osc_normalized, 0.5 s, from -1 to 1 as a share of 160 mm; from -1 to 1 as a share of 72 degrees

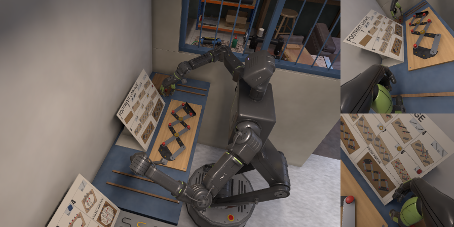R 498 -259 895, -1 0 -100, 95 30 -1, 24, tips 15 27 124, 24 66 125, 6 66 125, -10 40 66, -21 39 59. L 490 339 920, 0 0 -100, -38 93 0, 18, tips 17 -24 106, 17 -70 108, 6 -43 74, -10 -40 66, -21 -39 60. Base. Camera 270 936 1950, 12 -69 -71, -98 -21 4

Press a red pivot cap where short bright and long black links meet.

[0.262, -0.699, 0.002, 0.000, 0.000, 0.000, 0.49, 0.000, 0.000, 0.000, 0.000, 0.000, 0.000, 0.000, 0.000, 0.000, 0.000, 0.000, 0.000, 0.000, 0.000, 0.000, 0.001, -0.002, 0.000, 0.000, 0.000, 0.000, 0.63, 0.000, 0.000, 0.000, 0.000, 0.000, 0.000, 0.000, 0.000, 0.000, 0.000, 0.000, 0.000, 0.000, 0.000, 0.000, 0.000, 0.000, 0.000]
